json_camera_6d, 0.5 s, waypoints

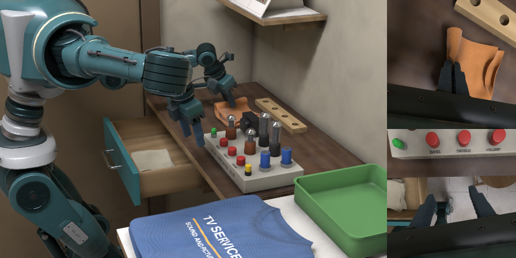R 0 21 1569, 23 82 52, 51 35 -78, 60. L 127 -86 1973, 41 71 57, 58 28 -77, 3. Base. Camera 1567, -1 -91 -41
{"right": {"position": [0.000, 0.021, 1.569], "rotation": [0.830, -0.442, 0.339, 0.509, 0.355, -0.784], "gripper": 0.060}, "left": {"position": [0.127, -0.086, 1.973], "rotation": [0.705, -0.647, 0.290, 0.576, 0.284, -0.766], "gripper": 0.003}, "base": [0.000, 0.000, 0.000]}

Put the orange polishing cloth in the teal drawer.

{"right": {"position": [0.001, 0.021, 1.569], "rotation": [0.830, -0.442, 0.339, 0.509, 0.355, -0.784], "gripper": 0.060}, "left": {"position": [0.129, -0.135, 1.927], "rotation": [0.717, -0.666, 0.207, 0.546, 0.350, -0.761], "gripper": 0.000}, "base": [0.000, 0.000, 0.000]}
